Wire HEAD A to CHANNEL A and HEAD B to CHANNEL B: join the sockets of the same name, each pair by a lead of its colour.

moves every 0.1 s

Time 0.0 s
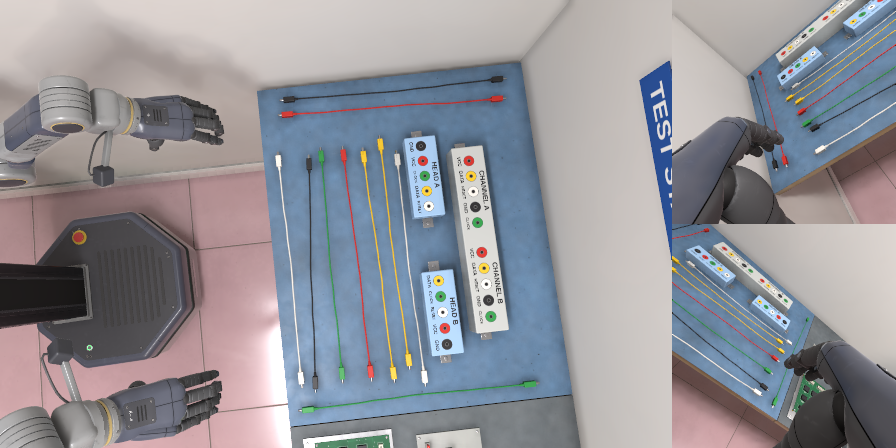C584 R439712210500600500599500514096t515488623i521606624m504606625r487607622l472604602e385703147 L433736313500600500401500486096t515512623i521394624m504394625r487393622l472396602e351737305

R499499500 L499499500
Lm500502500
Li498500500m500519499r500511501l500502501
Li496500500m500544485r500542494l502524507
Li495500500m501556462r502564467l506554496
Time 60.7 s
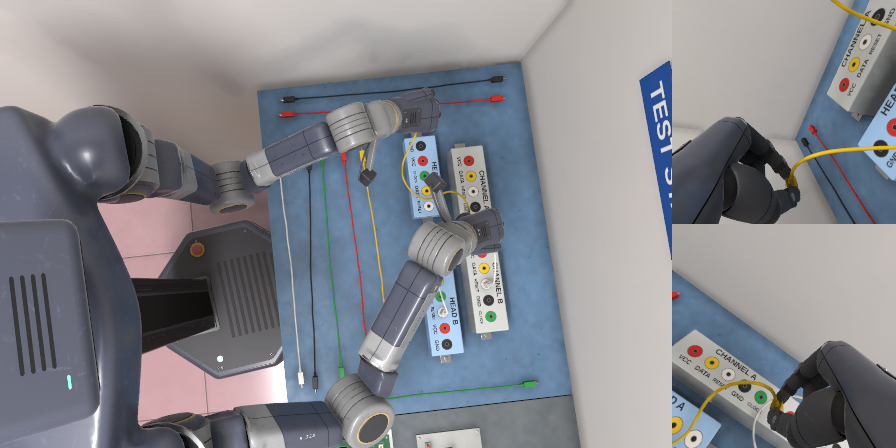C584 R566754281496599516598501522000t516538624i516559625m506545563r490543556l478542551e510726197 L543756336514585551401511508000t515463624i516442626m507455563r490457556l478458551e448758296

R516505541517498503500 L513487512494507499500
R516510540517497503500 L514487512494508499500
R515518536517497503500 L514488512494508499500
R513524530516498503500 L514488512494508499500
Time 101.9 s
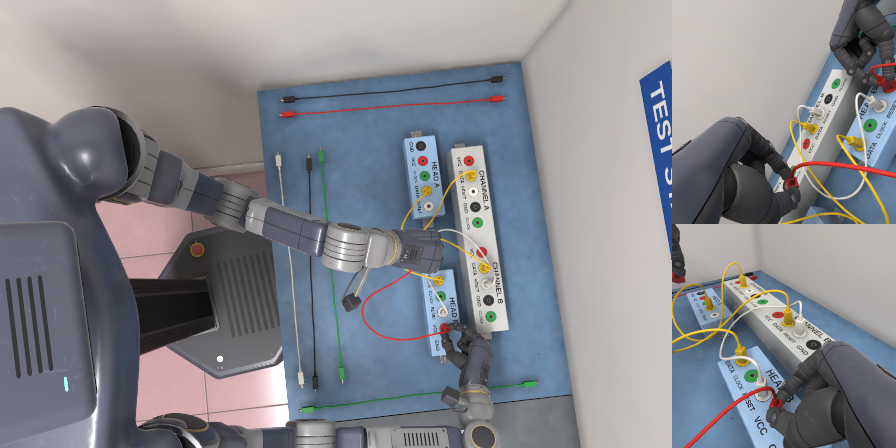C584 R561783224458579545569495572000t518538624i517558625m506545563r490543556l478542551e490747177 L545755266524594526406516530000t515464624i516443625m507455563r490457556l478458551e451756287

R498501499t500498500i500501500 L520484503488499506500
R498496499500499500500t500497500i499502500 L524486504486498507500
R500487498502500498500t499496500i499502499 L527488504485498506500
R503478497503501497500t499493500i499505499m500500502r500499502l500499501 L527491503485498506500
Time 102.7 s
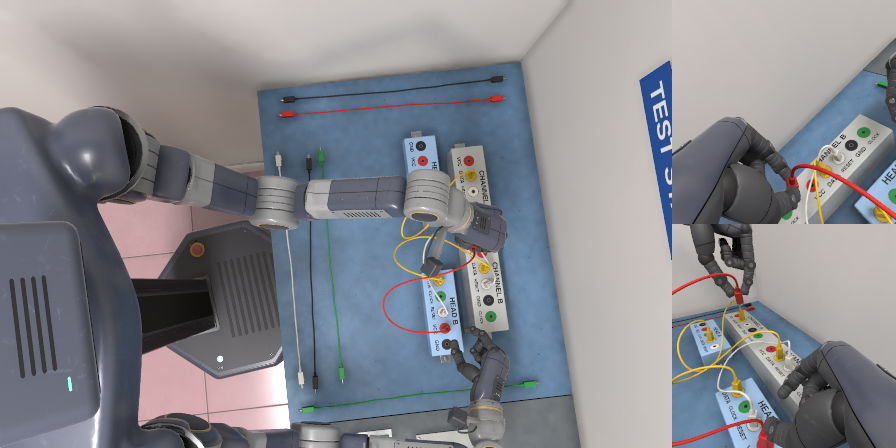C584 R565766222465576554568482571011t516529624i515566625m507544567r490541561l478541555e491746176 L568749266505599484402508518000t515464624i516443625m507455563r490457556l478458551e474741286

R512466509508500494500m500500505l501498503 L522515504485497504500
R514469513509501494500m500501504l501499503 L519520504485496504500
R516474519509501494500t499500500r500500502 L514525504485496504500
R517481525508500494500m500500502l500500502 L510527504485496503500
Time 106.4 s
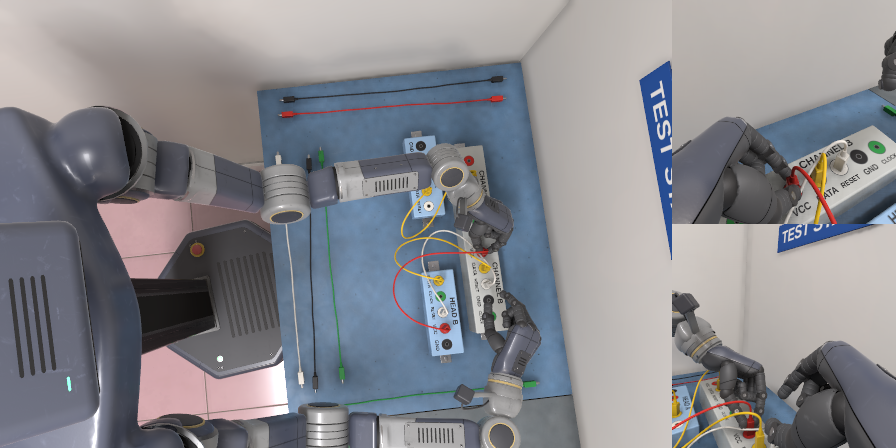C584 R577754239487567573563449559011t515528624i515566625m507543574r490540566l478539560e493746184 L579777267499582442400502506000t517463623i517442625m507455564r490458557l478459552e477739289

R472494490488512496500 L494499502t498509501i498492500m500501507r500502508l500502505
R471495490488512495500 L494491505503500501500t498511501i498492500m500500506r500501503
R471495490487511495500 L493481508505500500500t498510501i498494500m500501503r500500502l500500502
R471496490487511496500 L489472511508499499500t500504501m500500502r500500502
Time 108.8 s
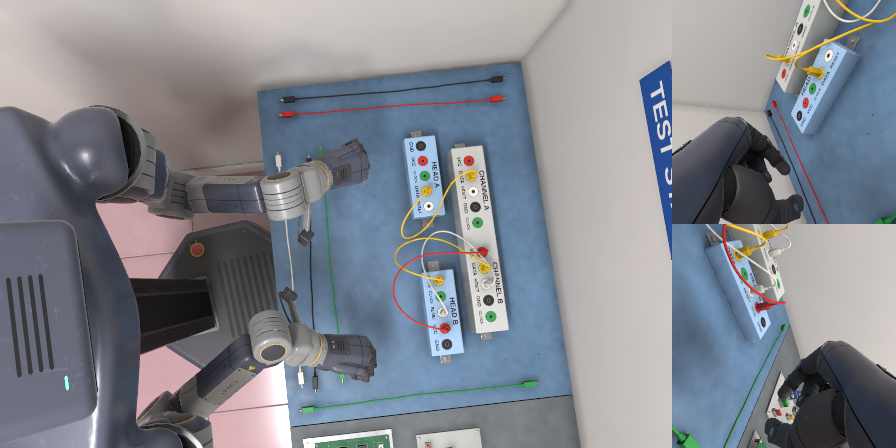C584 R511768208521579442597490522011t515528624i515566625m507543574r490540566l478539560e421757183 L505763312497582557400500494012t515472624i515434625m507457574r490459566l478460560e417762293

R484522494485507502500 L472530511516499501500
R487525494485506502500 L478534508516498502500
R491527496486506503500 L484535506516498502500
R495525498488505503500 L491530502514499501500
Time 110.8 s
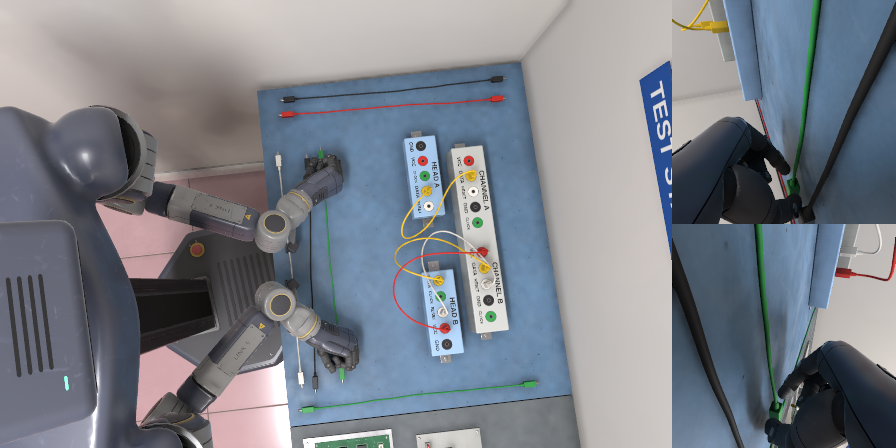C584 R504795204509558419599500511011t515528624i515566625m507543574r490540566l478539560e423758183 L494795317491557581401500489011t514471624i515434625m507457574r490459566l478460560e398758295

Lt502502500
hold
Lt501498500i500502500
Rt500504501i500497501 Lt500495500i501505500
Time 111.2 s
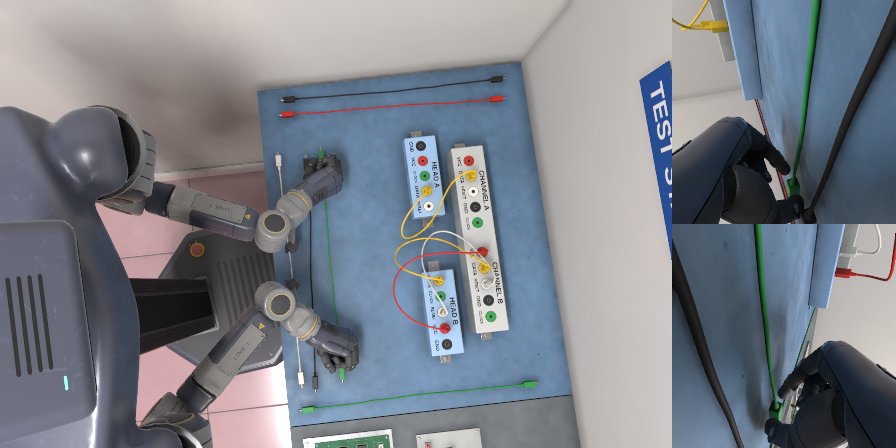C584 R504795204509558419599500511011t515528624i515566625m507543574r490540566l478539560e423758183 L494795318491558581401500489012t515472624i515434625m507457574r490459566l478460560e398758295

hold
Rt500504500i500496500 Lt499495500i500505500
Rt500506500i501493500 Lt499496500i500505500
Rt500506500 Lt499496500i500505500
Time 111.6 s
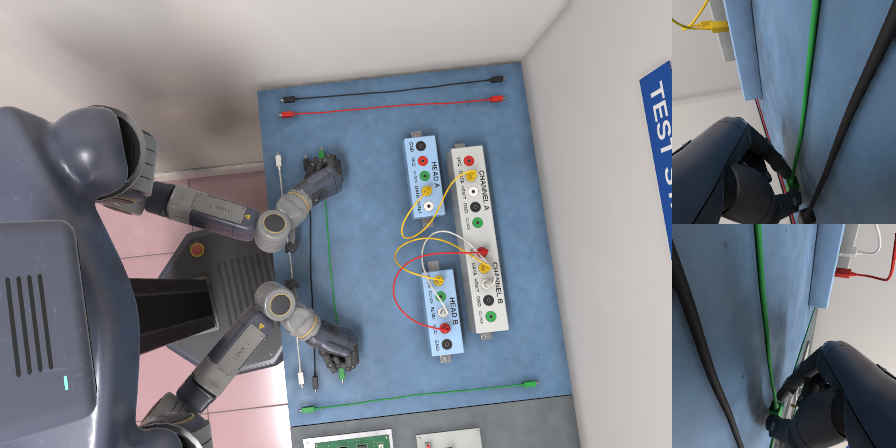C584 R504795204509558419599500511005t515533624i515562626m507543574r490540566l478539560e423758183 L494795318491558581401500489003t515466624i516440626m507457574r490459566l478460560e398758295

Ri501494500 Lt500495500i501506500
Rt500501499i500497499 Lt501497499i501503499
Rt500505498i501493498m500500499r500500499l501500499 Lt501493497i501507497m500500498r500500498l501500498
Rt501510496i502489496m500500497r500500497l501500497 L499501500t502489496i502511495m500500497r500500497
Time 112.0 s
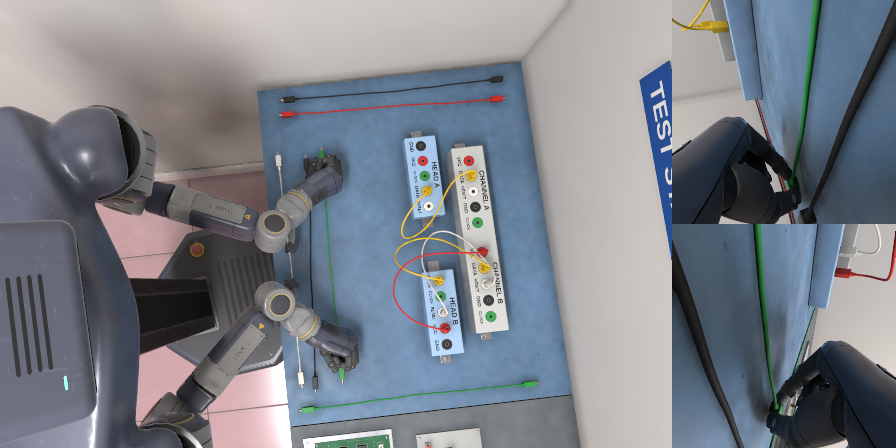C584 R504795204509558419599500511001t515534625i516558626m507543574r490540566l479539560e423758183 L494795317491557581401500489001t515465624i516442626m507457574r490459566l478460559e398758295

Rt501513496i502488496 Lt501489496l501499497
R499501500m500500497r500500497 Lm500500497r500500497
Rm500500497r500500497l501500497 Lt501489497m500500497r500500497l501500498
R500500500t502512496m500500497 Lm500500497l500500498
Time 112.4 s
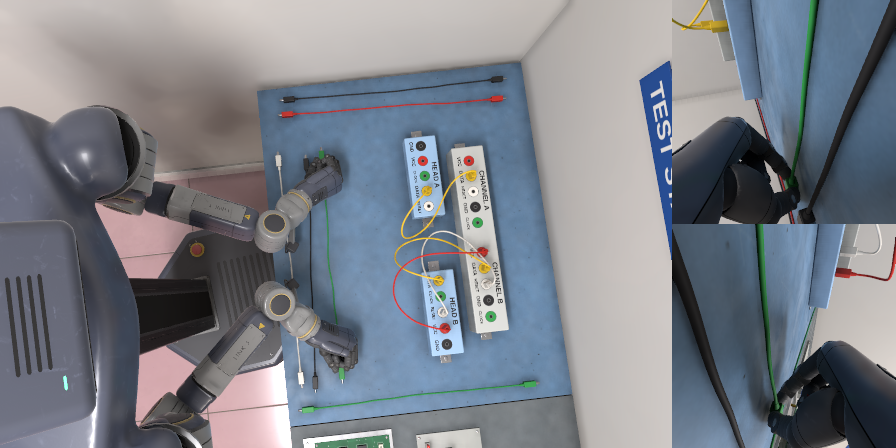C584 R504795204509558419599500511000t515536624i516558626m507544570r490540562l479539556e423758183 L494795318491557581401500489000t515464624i516442625m507456570r490459562l479460556e398758295

Rm500500497r500500497 Lm500500497r500500497l500500498
Rm500500497r500501497l500500498 L500501499
Lm500500497r500500497l500499498
Rm500500497r500501497l500501498
Lt502489497m500500497r500499497l500499498
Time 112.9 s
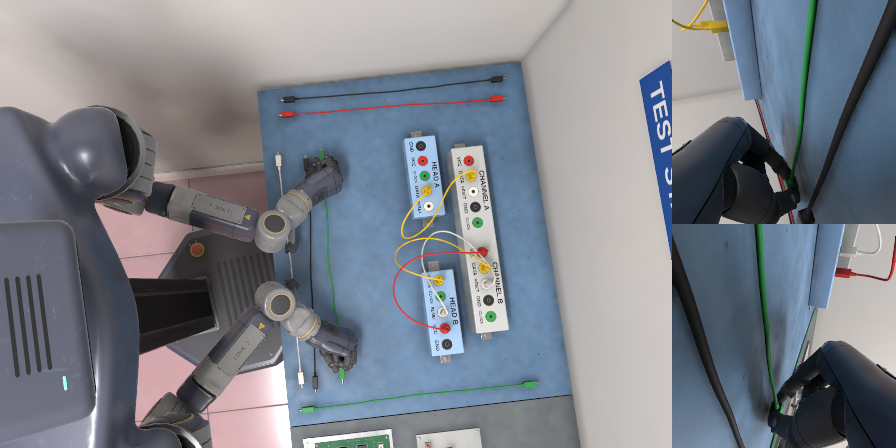C584 R504795204509558419599500511000t515536624i516558626m507544566r490541558l479540553e423758183 L494795317491557581401500489000t514464624i516442625m507456566r490460558l479459553e398758295

Rm500500497r500501498
Rm500501498l500501499
Ri502488496r499501499 Li502511496m500499498r499499499l500500499
R500496500501500500500t503514495i503486495m500501499r499501499 L500496500499501500500t503487495i502513495
R500490500503499500500t503515495l500501499 L500490500498502499500t503486495r499498499
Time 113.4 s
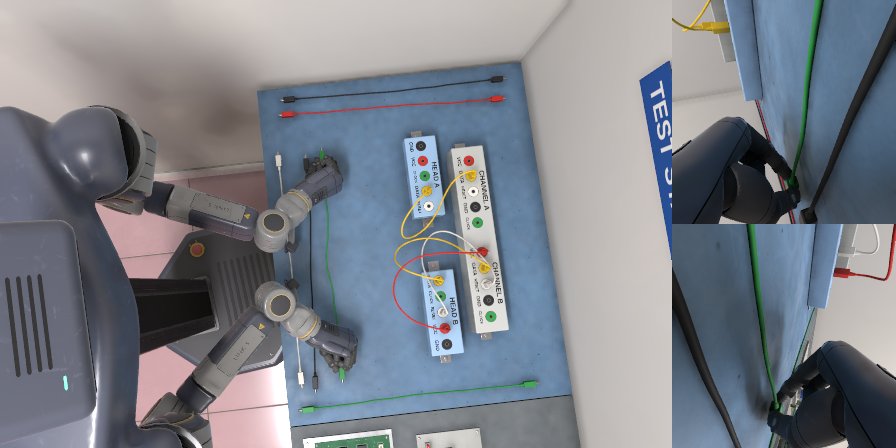C584 R505794204509559420599500512000t515536624i517558626m507545563r490542556l478541551e423758183 L494794317492558581400500490000t515464624i516442625m507455563r490458556l478458551e397758295

R502481502507498501500r500501499 L502481500497504498500
R505473505511498501500i501485494 L505473501495506498500
R511468510514497502500 L510469502494507497500
R517465515515496502500 L514469502494507497500
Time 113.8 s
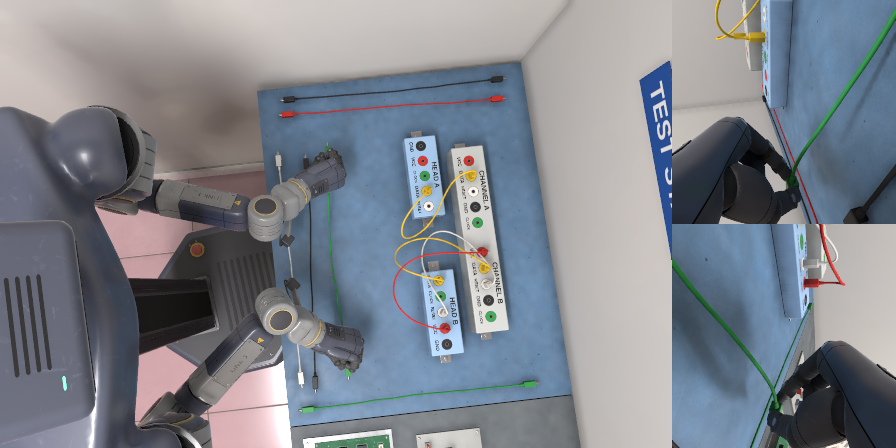C584 R508782208511572432599500516000t516536624i516557626m507545563r490543556l478542551e423758183 L498783318502565576400503499000t515464624i516442625m507455563r490457556l478458551e395757295

R522465521516496502500 L518471502494507498500
R526467525517497503500 L521473502493507498500
R529470527517497503500 L523475503493507498500
R530473529516496503500 L524477503494507498500
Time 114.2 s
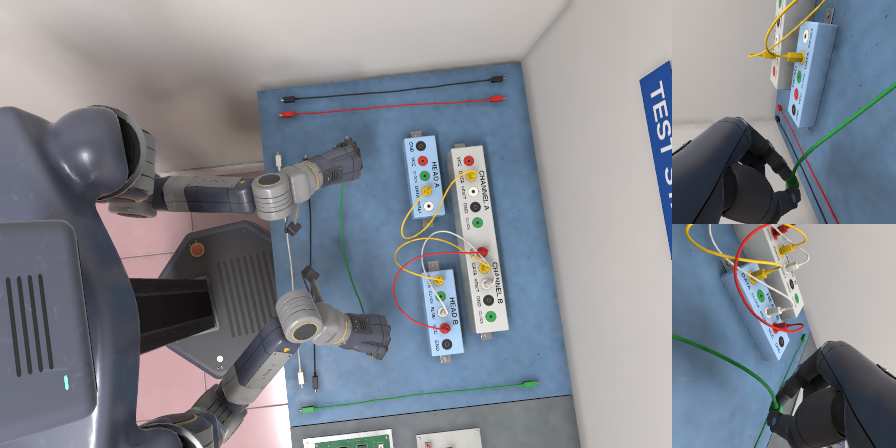C584 R521769221511588453598499521000t516536624i516557626m507545563r490543556l478542551e444762186 L508772319511572568401507510000t515464624i516442625m507455563r490457556l478458551e402759293

R530476530516496504500 L525478503494507498500
R531478530517496504500 L526479503493507498500
R532480531517496504500 L526480503493507498500
R533482532517496504500 L527482503493507499500
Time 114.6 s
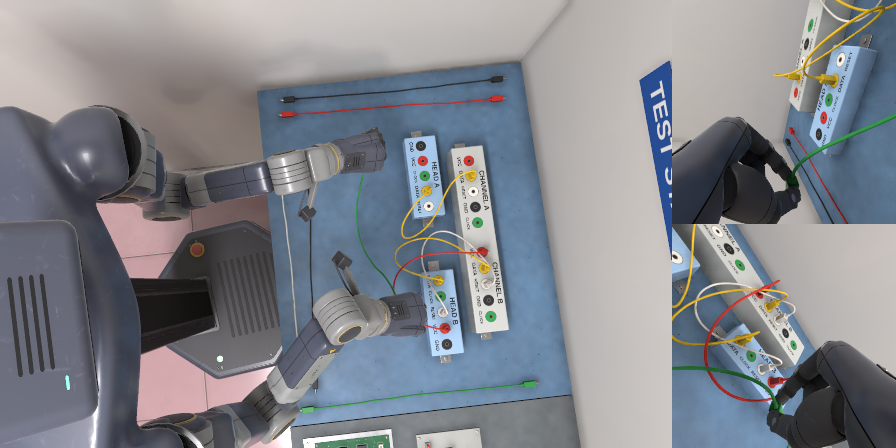C584 R535760235507597476596500527000t516536624i516557625m507545563r490543556l478542551e469759189 L521763320520578559402511519000t515464624i516442625m507455563r490457556l478458551e416762292

R533485533517496504500 L528483503493508499500
R534488533517496504500 L528484503494508499500
R534490533516496504500 L528484503494507499500
R534492533516497505500 L529485503493507499500
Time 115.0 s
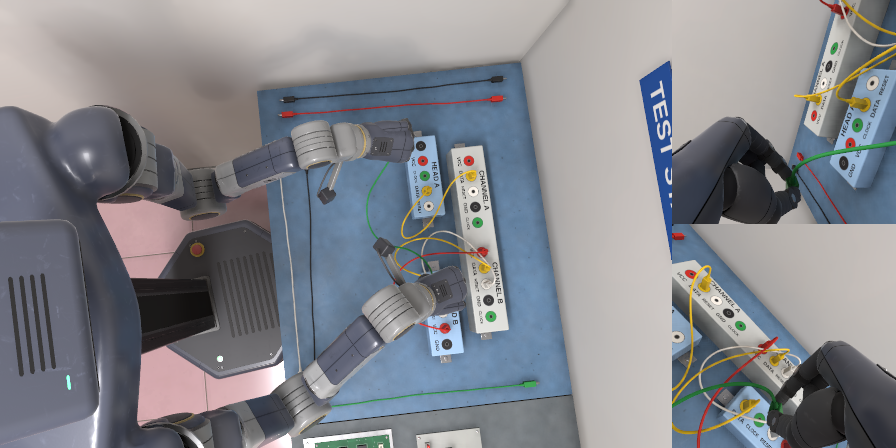C584 R550755251500600501594500533000t516536624i516557625m507545563r490543556l478542551e484752194 L534756321527583548405514529000t515464624i516442625m507455563r490457556l478458551e434761293

R535496533517497505500 L529486504493508499500
R536500533517496505500 L530487503493508500500
R535505533517496505500t501514496 L530488503493508500500
R535510533516497505500 L530488504493508500500
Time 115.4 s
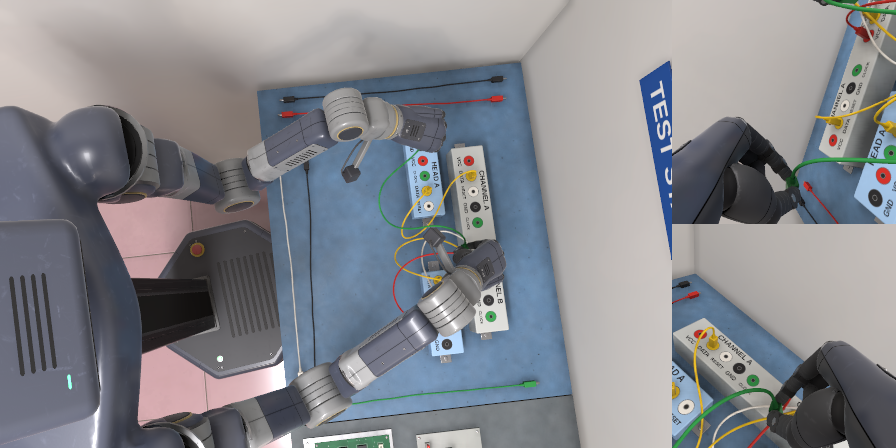C584 R566755268490596525592500538000t516536624i516557625m507545563r490543556l478542551e494745199 L548751322532588535410517539000t515464624i516442625m507455563r490457556l478458551e450757296

R532517530516497505500 L531489504493507500500
R528523525516496506500 L531490504493507500500
R521528518515497506500 L531492503494508500500
R513530510513498505500 L531494503494508500500
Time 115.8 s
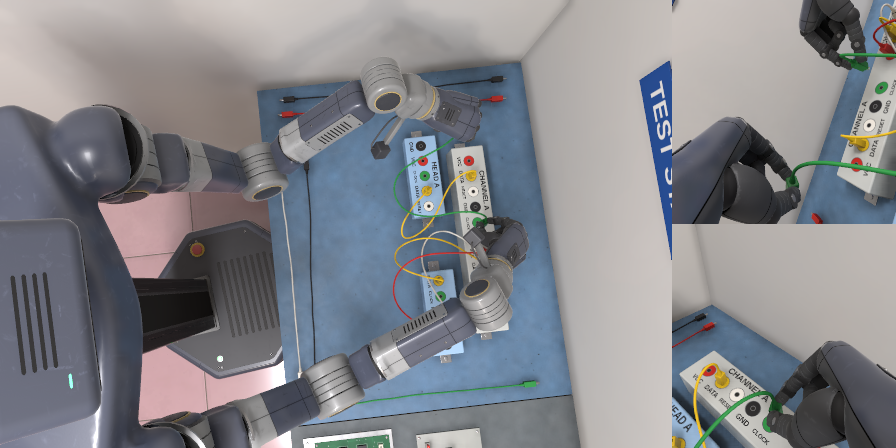C584 R577764279479587545590500543000t516536625i516557625m507545563r490543556l478542551e499739204 L563748324535591522415521548000t515464624i516442625m507455563r490457556l478458551e464749301

R506528504510498503500 L527498503493508501500
R502523501507499502500 L520502503493508501500
R499514499 L511503501496506500500
R498505499
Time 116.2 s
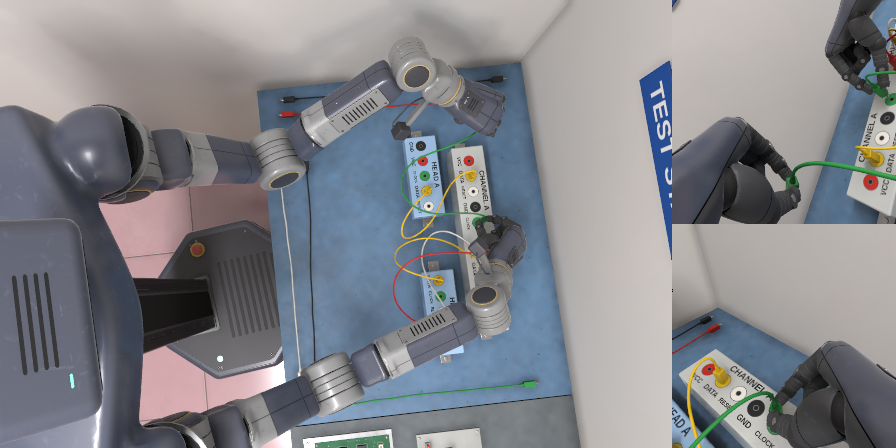C584 R578772280475582552589499545000t516536625i516557625m507545563r490543556l478542551e499739205 L571749324535593511420524554000t515464624i516442625m507455563r490457556l478458551e473742306

hold
hold
hold
hold
R499500499
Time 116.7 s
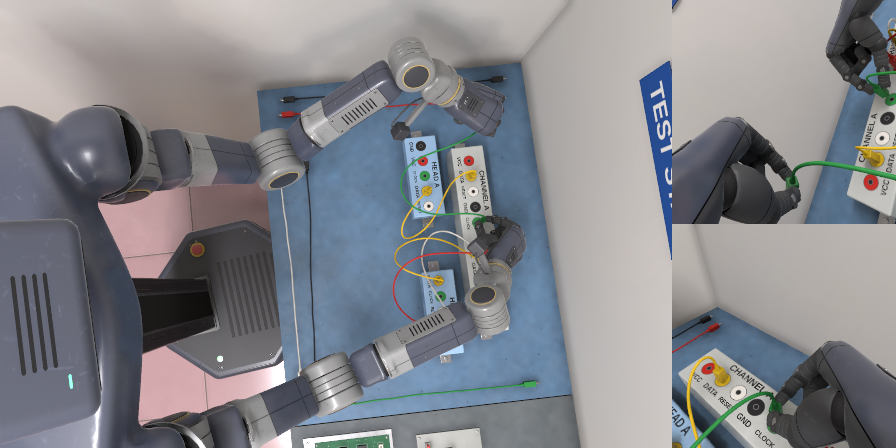C584 R578772280476582552590499544000t516536625i516557625m507545563r490543556l478542551e499739205 L571749324535593511420524554000t515464624i516442625m507455563r490457556l478458551e472742306

R499500498 L499499499
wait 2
L499499499
L499499499
R499499499501500500500t501515495
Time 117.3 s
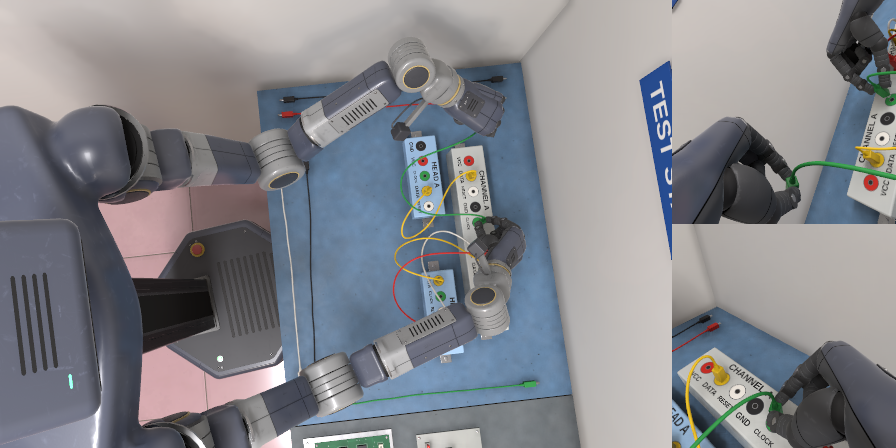C584 R578772280476582552590499544000t516536625i516557625m507545563r490543556l478542551e499739205 L571749324535593511420524554000t515464624i516442625m507455563r490457556l478458551e472742306

R499501499504500501500
R499503499505500502500
R498505499
R498505500501500500500
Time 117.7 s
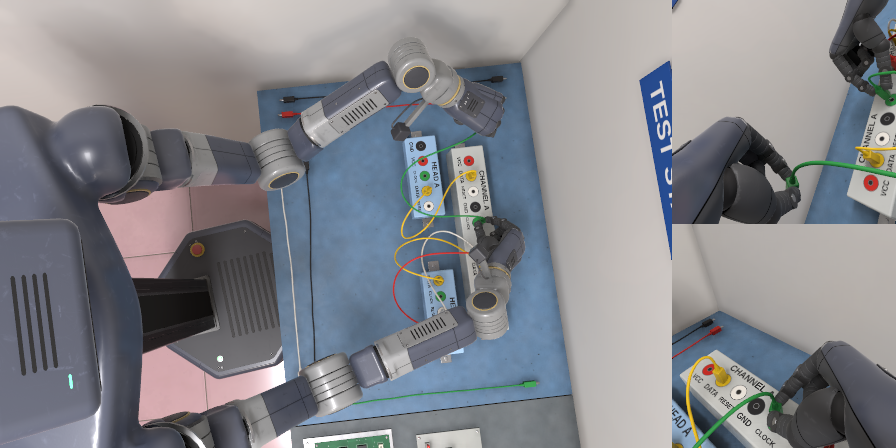C584 R578774280474579556590498544000t515536625i516557625m507545563r490543556l478542551e498740205 L571749324535593511420524554000t515464624i516442625m507455563r490457556l478458551e472742306

R498505500
R498504499
R498504499
hold
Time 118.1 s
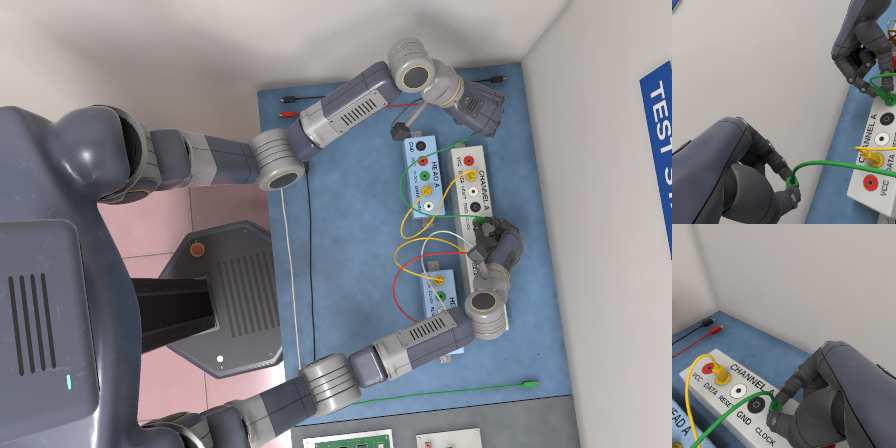C584 R578775280475579556590497544000t516536625i516557625m507545563r490543556l478542551e498740205 L571748324535593511420524554000t515464624i516442625m507455563r490457556l478458551e472742306

hold
R497506499 Lt501487495
R496509499t501524490i504478490m500500501r500500501l500500501
R495513499t503535482i507467482
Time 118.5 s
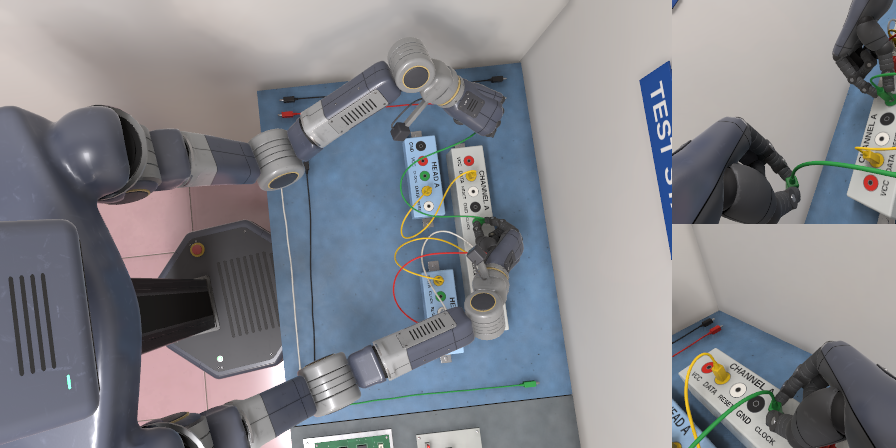C584 R578775280475578557590497544000t517536625i516557625m507545563r490543556l478542551e498740205 L571748324535593511420524554000t515464624i516443625m507455563r490457556l478458551e473742306

R495515499t502536481i507466481
R494516499i506465480m500500499
R494516499r500501499l501500499
R494516499t503535482
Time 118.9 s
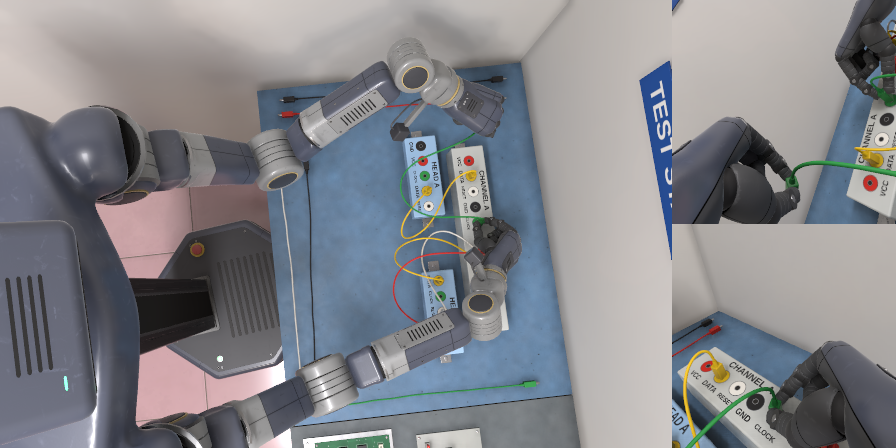C584 R578776280476578558590496544000t517538624i517557625m507545563r490543556l478542551e497740205 L571748324535593511420524554000t515464624i516443625m507455563r490457556l478458551e473742306

R495516499498499502500
hold
hold
hold
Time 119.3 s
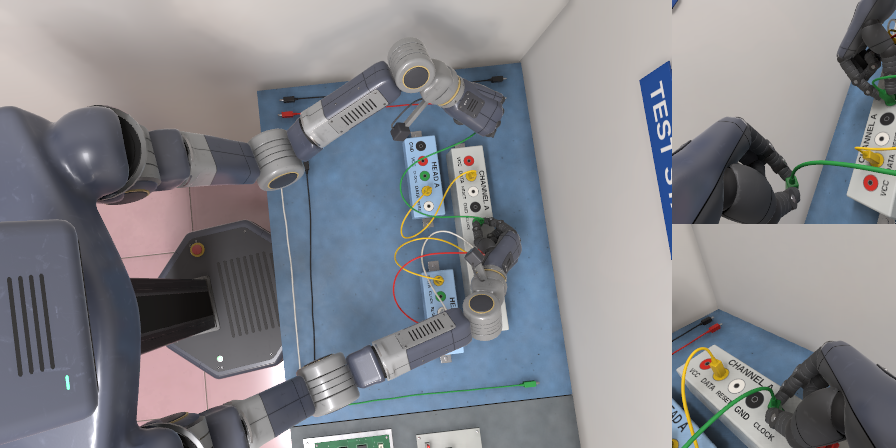C584 R578777279475578557590496544000t519537624i517557625m507545563r490543556l478542551e497740205 L571748324535593511420524554000t515464624i516443625m507455563r490457556l478458551e473742306

R495509499t501527487i505472486 L494494496497498503500
R495507499t500510497i501490497 L488490492494497507500
R496503498t500499500i500501500 L484492489491496509500
R496499496499499500500t500498500i500502500 L482498487489494510500
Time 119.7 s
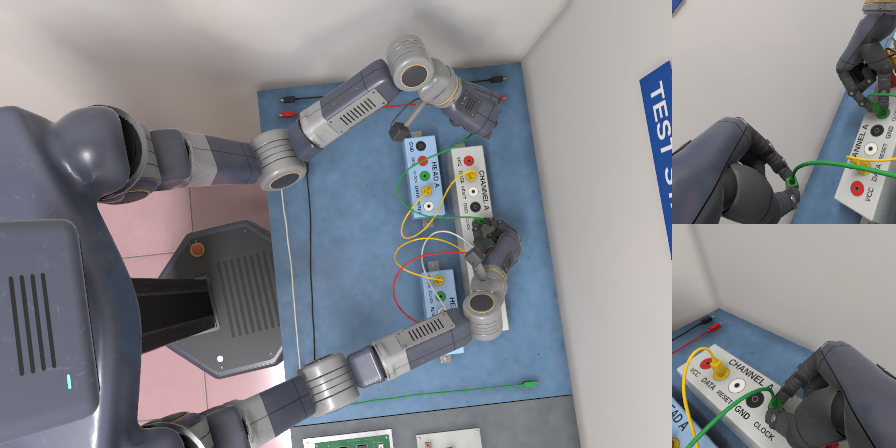C584 R578777279475578557590497544000t518537624i516559626m507545563r490543556l478542551e497741205 L566746321527596505415521549000t515464624i516443625m507455563r490457556l478458551e473741305

R497491495499498498500t500496500i500502500 L481504486489494511500
R499481494499497497500t500495500i500502499 L481508487489494510500
R500474494500496494500t499492500i500504499m500499505r500498504l500499504 L482513488488494509500
R500472494501495492500t498494500i499504499m500499504r500499503l500499503 L484516490487494509500
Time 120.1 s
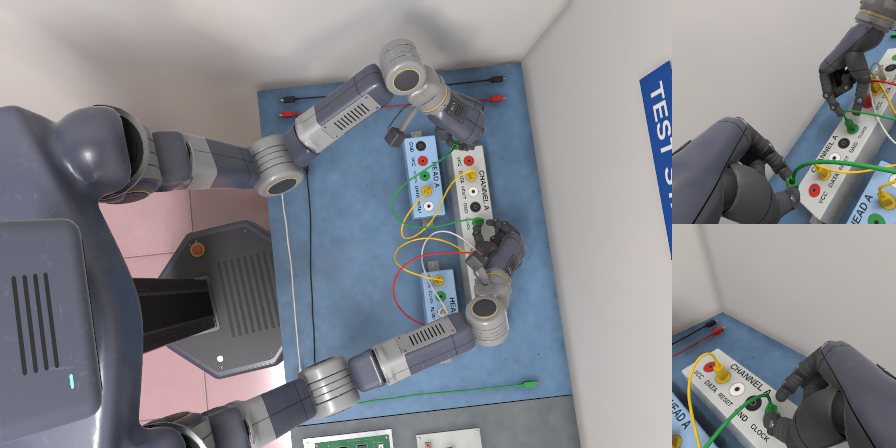C584 R578770277477580555587493548007t518532624i516563625m507545563r490543556l478541551e497741203 L558750315512599489408516537000t515464624i516443625m507455563r490457556l478458551e471744303

R500473495501495492500t497496500i499503500m499499508r500498507l501498506e505497493 L487519492487493509500
R501473496500495492500m499498505r500499504l500499503 L490522494487493509500
R500474496500495492500m500498504r500500504 L492524495486493509500
R499473498501495491500m500500503r500500502l500500502 L493524497486492508500
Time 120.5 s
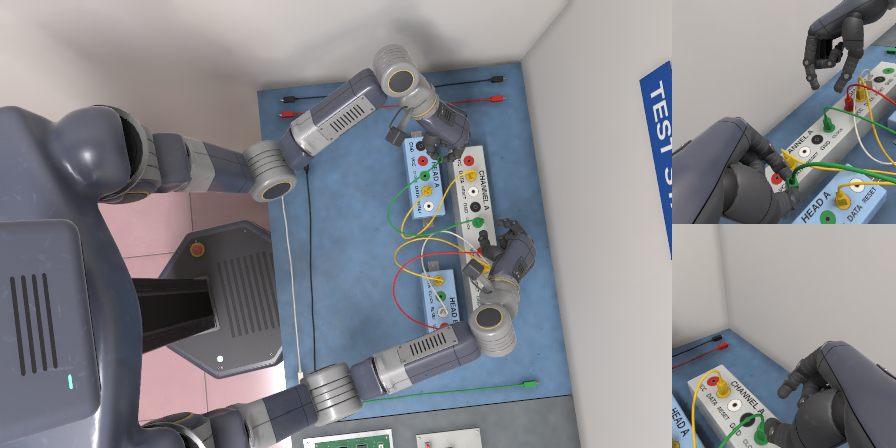C584 R579759275483582554582482555011t516528624i515566625m506542571r490541562l478540556e499740201 L553759311501595469403509524000t515464624i516443625m507455563r490457556l478458551e468746301

R497474501502495491500m500500502r500500502 L493525498486492506500
R495477505502495492500r500500502 L494526499486492506500e495504495
R492491510502495492500m500501502r500500502l500500502 L496525499487493505500
R491506514502495492500r500499501 L497525499489494504500
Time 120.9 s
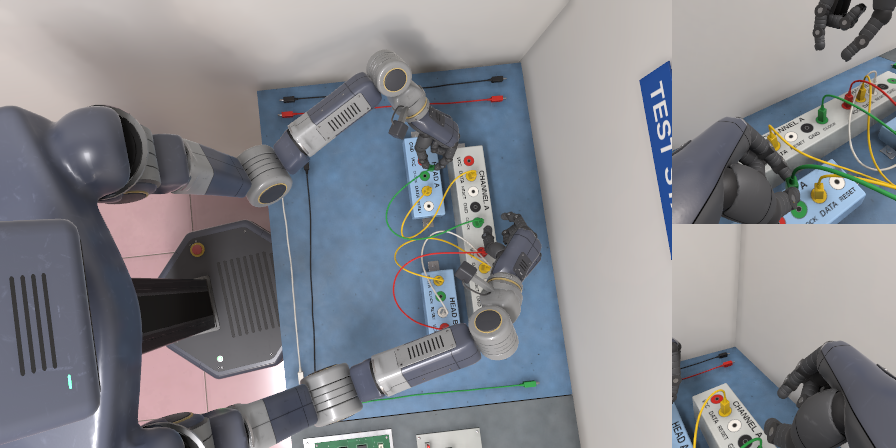C584 R577750278490583555574470560011t515528624i515566625m506542573r490541565l478540558e498741201 L551771310497586449401503511000t515464624i516443625m507455563r490457556l478458551e465748299

R492516512502496492500r500499501 L498521501493495503500
R495516507502496492500 L499516501496497502500
R497510502 L499509500
hold
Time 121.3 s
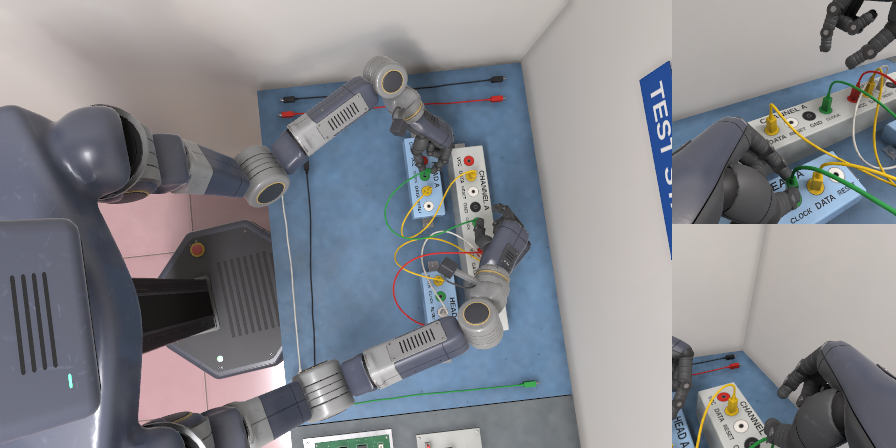C584 R576756281495582556567461563012t515528624i515566625m507543574r490540566l478540559e495743201 L551778310497582442400501506000t515464624i516443625m507455563r490457556l478458551e464749299

hold
R499500499
hold
hold
hold
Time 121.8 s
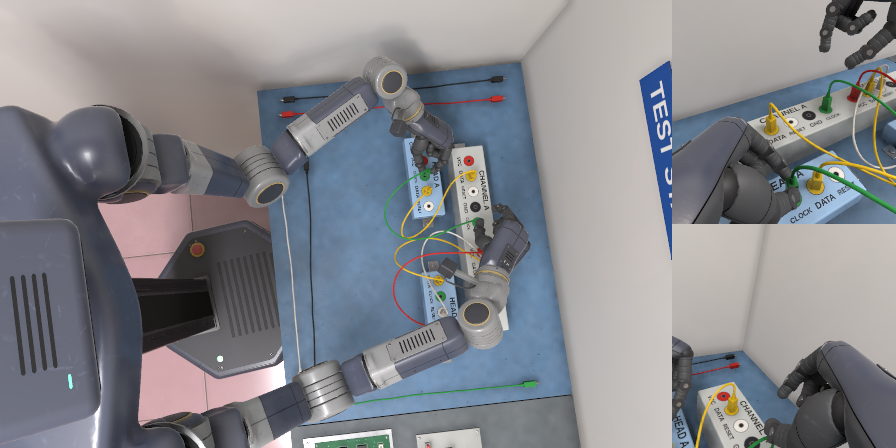C584 R576757281495582556567461563012t515528624i515566625m507543574r490540566l478540559e495743201 L551778310497582443400501506000t515464624i516443625m507455563r490457556l478458551e464749299

R498498500
hold
hold
hold
L499502499
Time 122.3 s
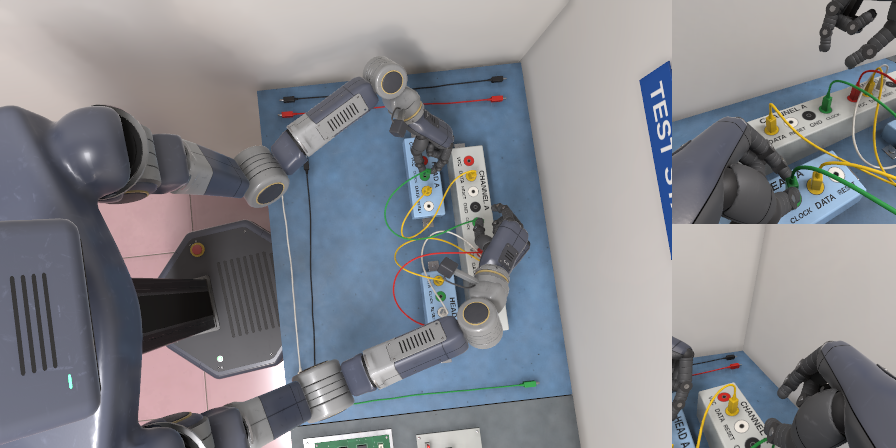C584 R575756282495582556567461563012t515528624i515566625m507543574r490540566l478540559e495743201 L551778310497582443400501506000t515464624i516443625m507455563r490457556l478458551e464749299

L499505498
L499506498
L499506499
L499505499
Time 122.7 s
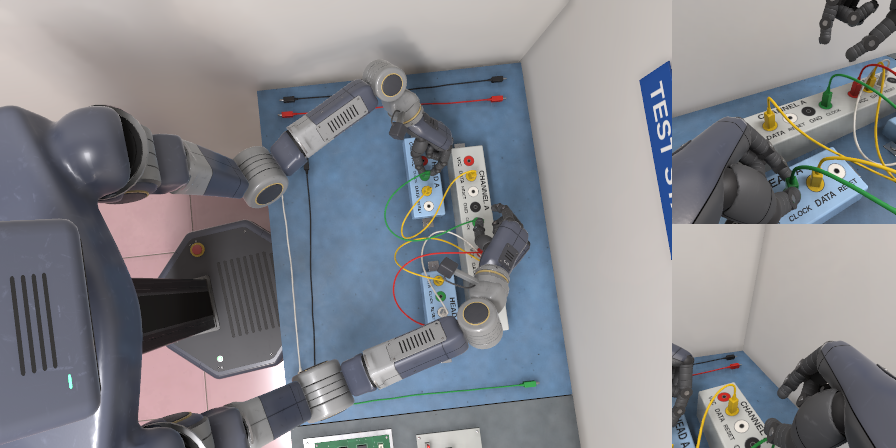C584 R575756282495582556567461563012t515528624i515566625m507543574r490540566l478540559e495743201 L551781309497582443400501506000t515464624i516443625m507455563r490457556l478458551e464750299

L498504499
hold
L498503499500500500500
hold
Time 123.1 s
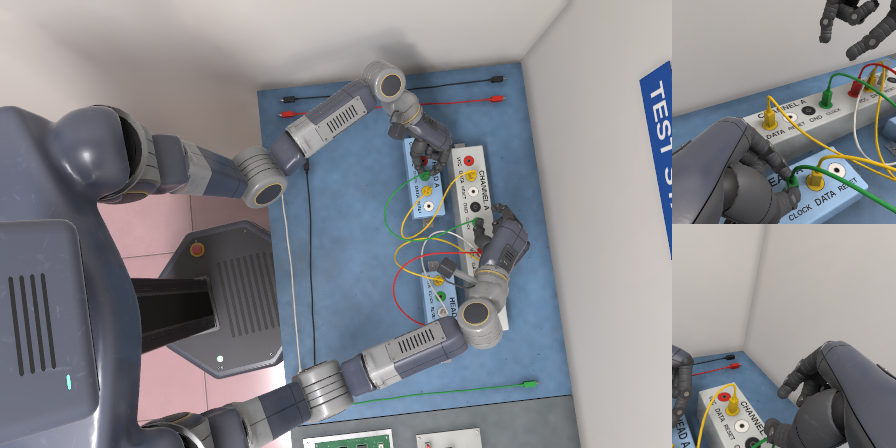C584 R575756281495582556567461563012t515528624i515566625m507543574r490540566l478540559e495743201 L551781309498582442400502506000t515464624i516443625m507455563r490457556l478458551e463750299

hold
L498506499t503483494i503516494
L498509499t504472488i505527487m500500501r500500501
L497511499t505466483i507533482
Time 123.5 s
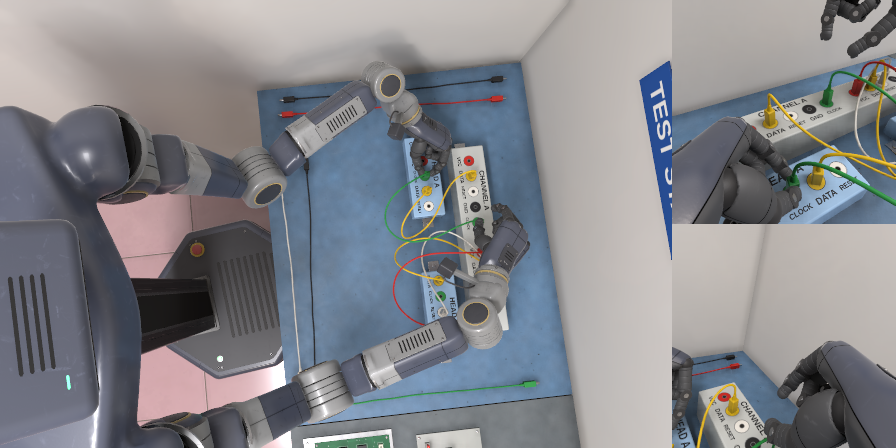C584 R575756281495582556567461563012t515528624i515566625m507543574r490540566l478540559e495743201 L551782310498582442400502506000t517464624i517443625m507455563r490457556l478458551e463750299

L496513498t503466482i506533481
L495515497t503466483m500500499r500500499
L496512497i507534481
L496512497
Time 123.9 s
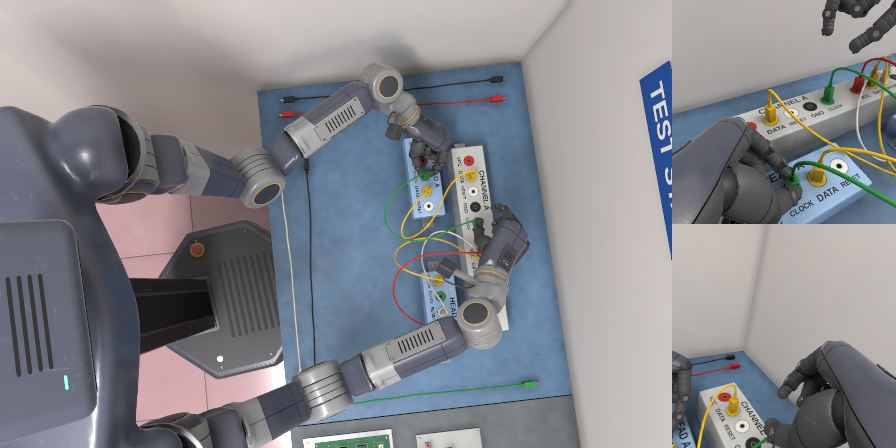C584 R575756281495582556567461563012t515528624i515566625m507543574r490540566l478540559e495743201 L551784310499581442400503505000t517463623i516443625m507455563r490457556l478459551e463750299

hold
hold
hold
R493497494497503498500 L496510498t501482493i503518492
R485494487493506496500 L496507498t499500500i500501500
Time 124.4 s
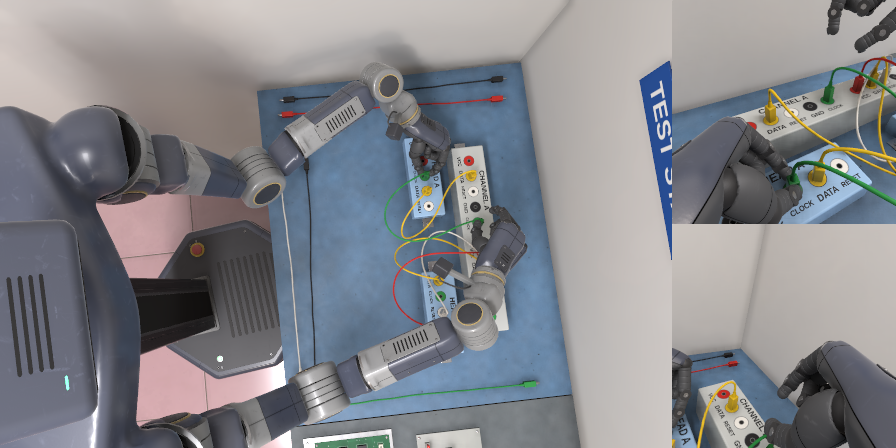C584 R573756279498584554568462562012t515528624i515566625m507543574r490540566l478540559e494745201 L551784310499581442400503506000t518463623i516443625m507455563r490457556l478459551e463750299

R478493481491509496500 L496503499t500501500i500499500
R473493477489510496500 L496499500502500501500t500503500i500498500
R468495474488511495500 L496488502503500500500t500504500i500498499
R467496473488511495500 L495479503504500500500t499507500i499496499m500500502r500501502l500501501
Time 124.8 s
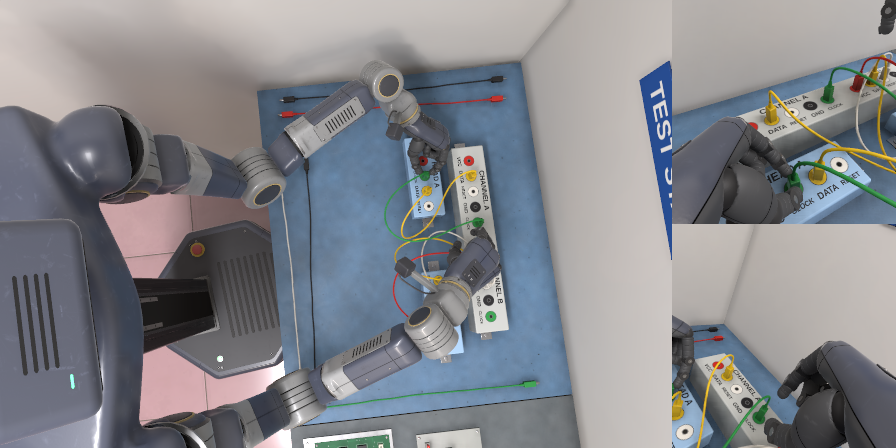C584 R562754268512592538575466556012t515528624i515566625m507543574r490540566l478540559e482753196 L550781311498583445400501506006t518466624i516437625m507455563r490457556l478459551e462751299

R467497472488510496500 L492471504507499500500i499496499m500503504r500503503l501502503
R468499472488510497500 L489468505511499500500t498504501i499497500m499501507r500502506l501502505
R468501472487510497500 L486468504514500499500t498502501m499500504r500501504
R468502473487510497500 L482470503516499499500m500500503
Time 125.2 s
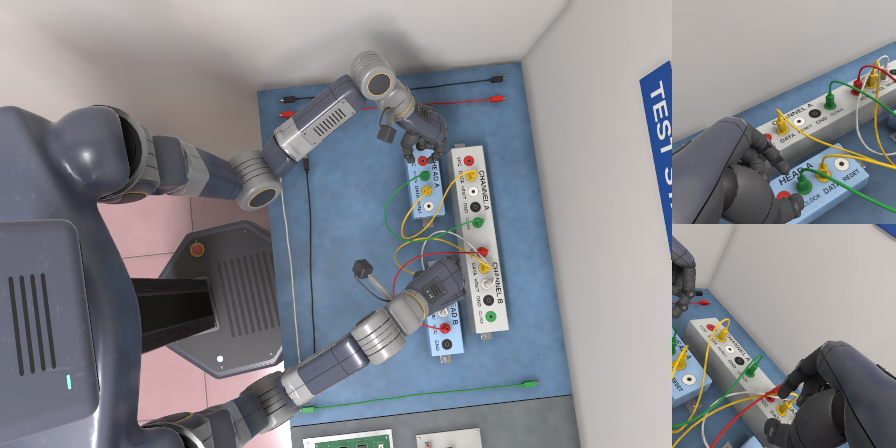C584 R549753255522596518582471549012t515528624i515566625m507543574r490540566l478540559e470758193 L544768314500592461400502505012t516472624i515434625m506457568r490459561l479461556e461752298

R469502473487510497500 L477473502517499500500m500499504r500499504l500500502
R469502473486509498500 L474476501517499500500m500499504
R469503472486509498500 L471480500517499499500m500499504r500500502l500500502
R469504473486509499500 L469484499517499499500r500500502
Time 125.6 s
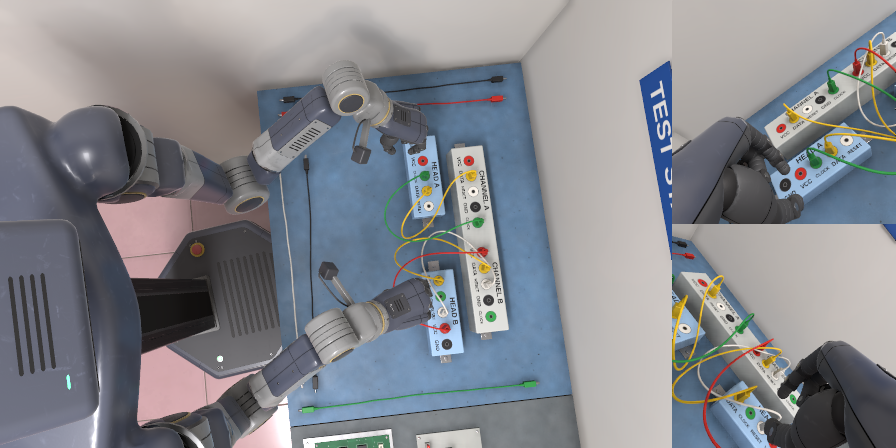C584 R535754242527596496588477542012t515528624i515566625m507543574r490540566l478540559e458761191 L533758315501599487400502503012t515472625i515434625m506456572r490459564l478461558e455755296

R469505473486509499500 L467488498517499500500m500500502r500501501l501500502
R469506473486509499500 L466492498518500501500
R469508474486508499500 L465496497518500500500r500501501
R470509474486508500500 L465501496517499500500
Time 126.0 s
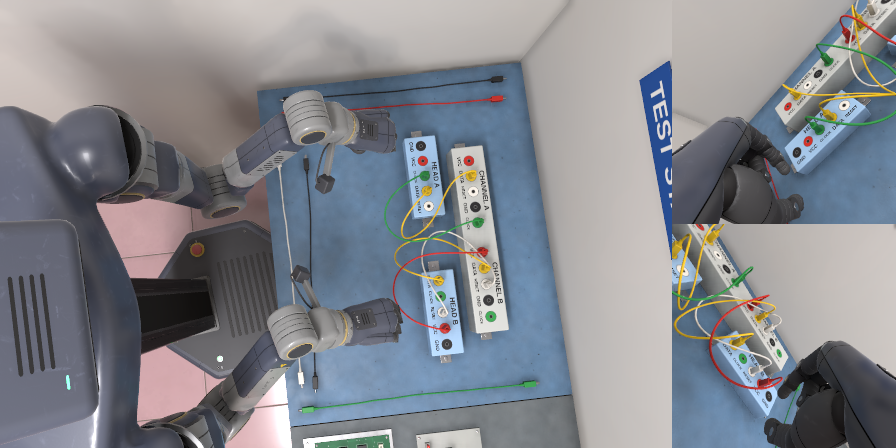C584 R522757229527592473593482533012t515528624i515566625m507543574r490540566l478540559e447762188 L517755315502599514400502502012t515472625i515434625m507456574r490460566l479461559e443759294

R470509473486509500500 L466504496517499501500
R470510474486508500500 L466507496517499501500
R471512474486508500500 L467511495517499500500
R471514474486508501500 L468515495517499500500
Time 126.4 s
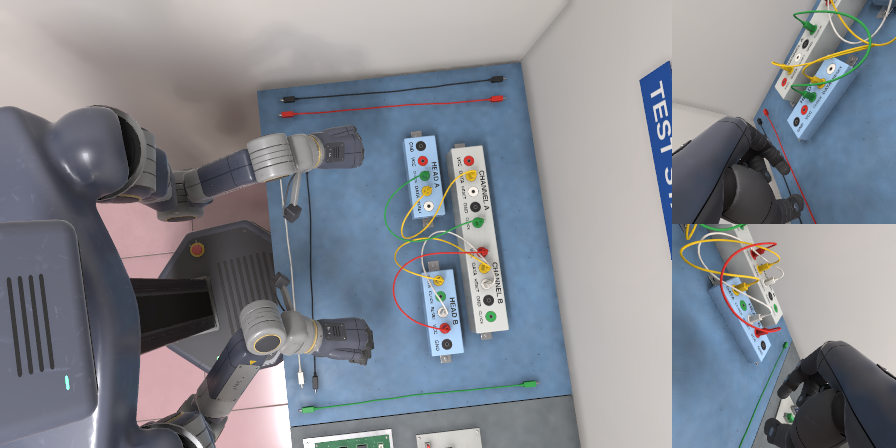C584 R509761217523585452596488524012t515528624i515566625m507543574r490540566l478540559e435761182 L503759314501592540400501500012t515472625i515434625m507456574r490460566l479461559e423762292

R472515474486508501500 L470518495518499500500
R473518475487508501500 L472521496518498500500
R474522477487507502500 L475525496517498501500
R476525478486507502500 L479529496517499501500
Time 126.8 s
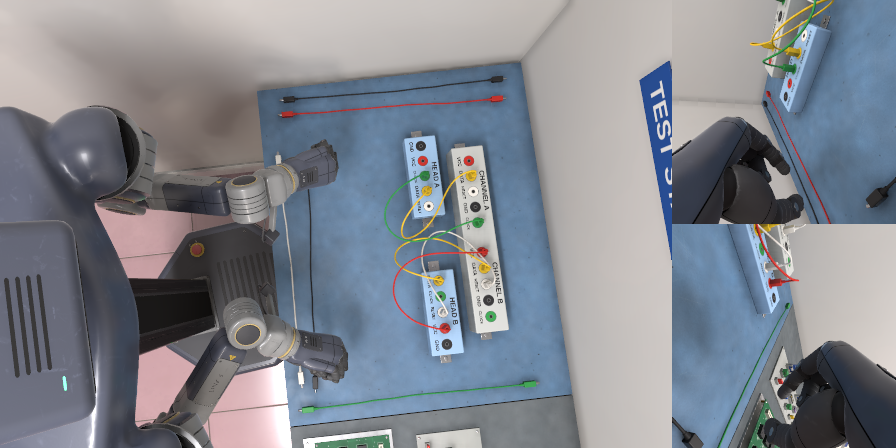C584 R497770205515573433599494515012t515528624i515566625m507543574r490540566l478540559e423757175 L491769313499578563400500498012t515472625i515434625m507456574r490460566l479461559e398758295

R481529481486507502500 L484532496518499500500e471487516
R486531486487507503500 L488533497517499500500
R492528492489506503500 L493528498515499501500
R497522497491505502500 L497521499512500501500
